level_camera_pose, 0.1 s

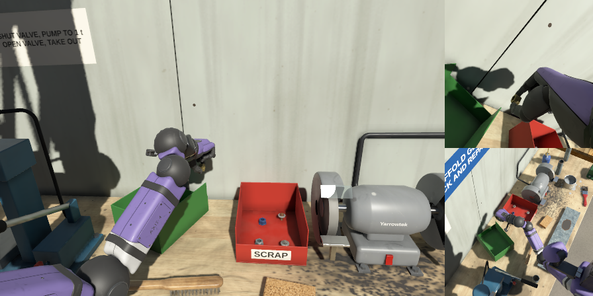R -83 389 822, 15 92 35, 29 -38 88, 1, tips 16 32 122, 16 64 123, 7 33 70, -8 29 64, -17 31 56. Camera 570, -2 37 93, 100 5 0
R479597455515592535529462588001t500500500i500500500m500500500r500500500l500500500

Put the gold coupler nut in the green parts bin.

R467599459513593536527462589000t501512497i501489498m500500501r500500499l501500501
